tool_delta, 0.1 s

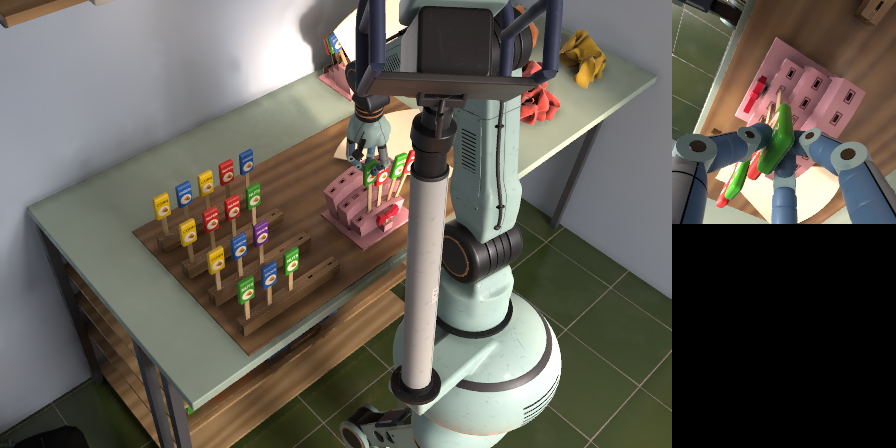R 134 1025 1150, 8 100 5, -69 2 72, 6, tips 0 -18 147, 5 4 146, -6 4 146. Base. Camera 1242, 4 73 69, 100 -6 0

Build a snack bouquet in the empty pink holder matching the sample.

R500500508500500500498t500516492i483489487m518489487
